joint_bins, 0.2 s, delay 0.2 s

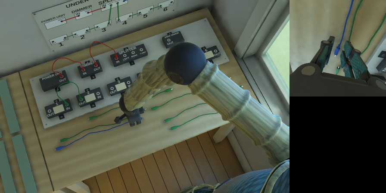R joints 116 -21 17 99 -27 -20 156, 642 80 43, -1 -5 -100, 97 -24 0, 27. Torso joints 774. Camera 224 287 1571, 30 -19 -94, -53 -85 0

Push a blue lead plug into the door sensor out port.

124 130 129 125 120 126 135 38 128
